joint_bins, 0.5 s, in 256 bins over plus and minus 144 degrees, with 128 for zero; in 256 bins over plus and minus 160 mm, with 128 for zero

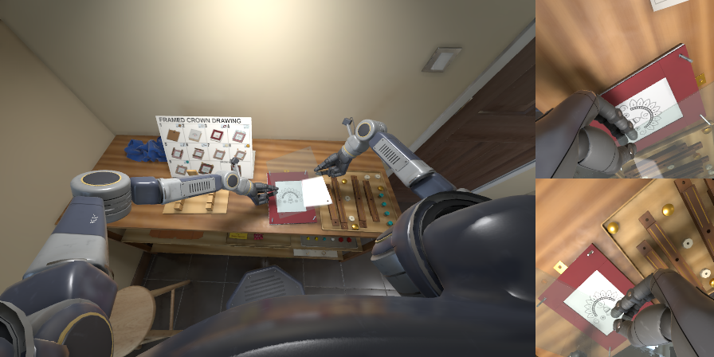R joints 71 61 -87 75 83 -83 94, 467 -313 978, 5 85 -52, -2 -52 -85, 0, tips 15 41 124, 25 52 126, 6 55 125, -10 43 56, -22 42 51. L joints 12 66 -117 67 113 -26 122, 451 -128 913, -4 -97 -24, -4 -24 97, 1, tips 15 -37 124, 24 -52 125, 6 -53 125, -10 -42 56, -22 -42 51. Torso joints 728. Base. Head -13 57. Camera 102 -18 1576, 52 -12 -84, -22 -97 0

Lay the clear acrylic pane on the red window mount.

129 124 123 127 121 134 133 0 128 128 128 128 128 128 128 128 128 128 128 128 128 128 128 121 132 125 122 129 119 131 0 128 128 128 128 128 128 128 128 128 128 128 128 128 128 128 129 128 128 128 128 128
